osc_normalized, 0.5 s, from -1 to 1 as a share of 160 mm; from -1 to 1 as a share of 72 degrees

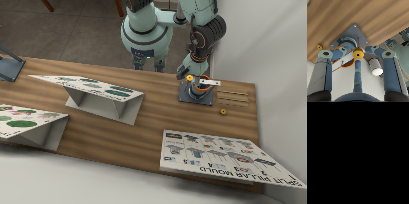R 295 286 165, 0 0 -100, -92 -38 0, 42, tips 0 -29 147, 25 14 146, -25 14 146. Base. Camera 628 203 731, -32 -11 -94, -16 99 -6

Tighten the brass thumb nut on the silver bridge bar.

[-0.006, 0.001, 0.000, -0.001, 0.000, 0.103, 0.59, 0.000, 0.071, 0.005, -0.066, -0.039, 0.002, 0.065, -0.033, 0.002, 0.000, 0.000, 0.000]
